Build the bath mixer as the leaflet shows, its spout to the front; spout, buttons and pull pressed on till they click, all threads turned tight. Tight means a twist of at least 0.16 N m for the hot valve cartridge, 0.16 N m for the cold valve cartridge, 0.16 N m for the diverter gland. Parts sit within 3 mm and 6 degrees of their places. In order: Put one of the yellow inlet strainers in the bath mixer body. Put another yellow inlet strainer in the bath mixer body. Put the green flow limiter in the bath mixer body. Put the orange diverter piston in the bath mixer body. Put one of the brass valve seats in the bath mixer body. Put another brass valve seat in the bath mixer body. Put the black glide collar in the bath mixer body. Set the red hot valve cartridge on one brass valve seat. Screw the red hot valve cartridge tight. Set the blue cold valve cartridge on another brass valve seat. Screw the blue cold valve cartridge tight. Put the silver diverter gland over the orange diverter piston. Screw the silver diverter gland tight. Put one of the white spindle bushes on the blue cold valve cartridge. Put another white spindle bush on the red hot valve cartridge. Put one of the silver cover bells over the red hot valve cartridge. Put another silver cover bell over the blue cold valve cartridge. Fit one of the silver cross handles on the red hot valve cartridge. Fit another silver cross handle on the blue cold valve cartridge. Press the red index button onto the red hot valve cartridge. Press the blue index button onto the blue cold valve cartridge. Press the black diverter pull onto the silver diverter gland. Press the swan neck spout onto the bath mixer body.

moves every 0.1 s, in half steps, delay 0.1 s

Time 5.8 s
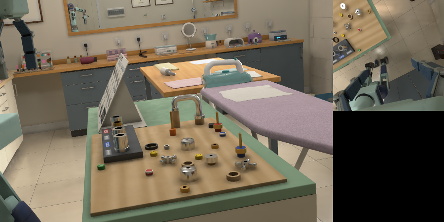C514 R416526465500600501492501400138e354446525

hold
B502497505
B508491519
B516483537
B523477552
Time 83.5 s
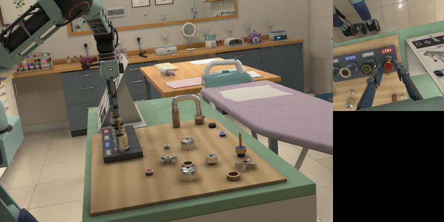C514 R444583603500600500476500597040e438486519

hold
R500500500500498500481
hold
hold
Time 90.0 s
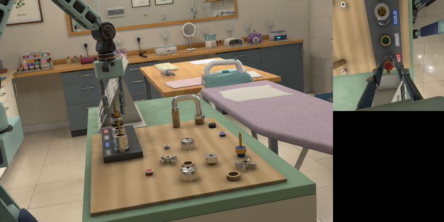C514 R444583603500600500413500451042e392458560

R500500500500396500500
R499500498500396500500
R500500500500396500500
R500500500500396500500
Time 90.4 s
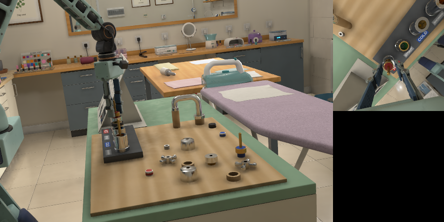C514 R444583603500600500473500404042e395457556

R500500500498394501500
R500500500498396501500
R500500500500396500500
R500500500500396500500
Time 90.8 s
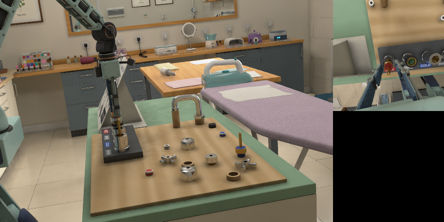C514 R444583603500600500549500413042e399458552

R500500500500396500500
R500500500500396500500
R500500500500396500500
R500500500500396500500
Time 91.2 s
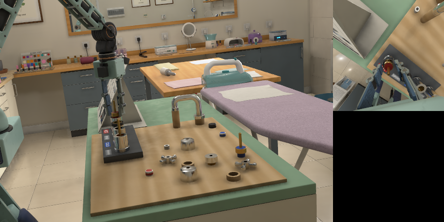C514 R444583603500600500596500473042e403458548

R500500500499394498500
R500500500499396498500
R500502500500396500500
R500502500500396500500
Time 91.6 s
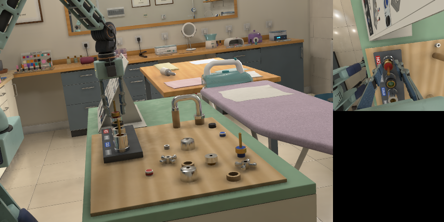C514 R444583603500600500587500549042e407459544

R500500500500394500500
R500500500500396500500
R502500499500396500500
R500500500500394500500
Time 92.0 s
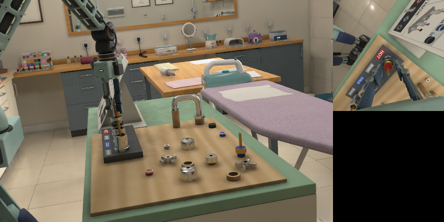C514 R444583603500600500527500596042e412461540

R500500500499396498500
R500502500499396498500
R500502500498396501500e535520472
R499500498498394501500
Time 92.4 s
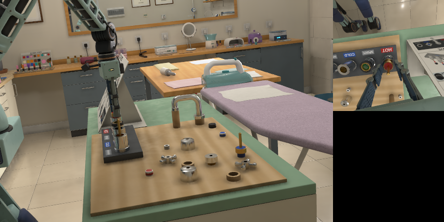C514 R444583603500600500451500587042e418465535

R500500500500408500500
R498500501500448500500
R500500500500484500500
hold
